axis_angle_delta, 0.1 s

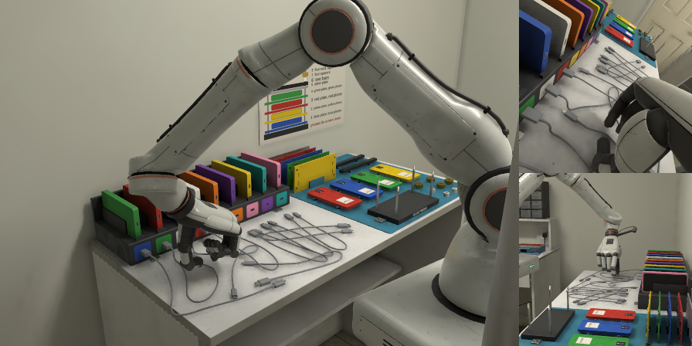R 553 267 16, 10 2 -99, 10 -99 -1, 9, tips 24 45 155, 25 89 157, 9 61 105, -14 57 93, -31 56 85. Base. Camera -317 684 572, 79 -51 -34, -55 -84 -2

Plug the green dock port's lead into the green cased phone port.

position: 2.8 0.3 0.0; rotation: 0.84 0.15 0.52 2.9; gripper: 0.9; thumb: 0.0 0.0 0.0; index: 0.0 0.0 0.1; middle: 0.0 0.0 0.0; ring: 0.0 0.0 0.0; little: 0.0 0.0 0.0
base: 0.0 0.0 0.0
